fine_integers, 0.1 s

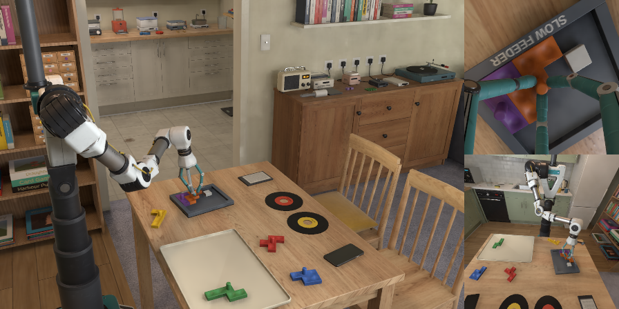R 560 159 791, 18 1 -98, 57 -82 10, 15, tips 0 -14 199, 10 8 200, -12 7 200. Base. Camera -83 -1588 1802, 39 82 -41, 90 -43 0
56002,15946,79125,29330,9366,2718,1470,0,-1410,19907,1049,774,19955,-1201,741,20003,0,0,0

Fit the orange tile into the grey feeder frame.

56050,15789,81527,29375,9238,2703,1815,0,-1610,19907,1204,863,19860,-1401,841,20003,4,-9,0
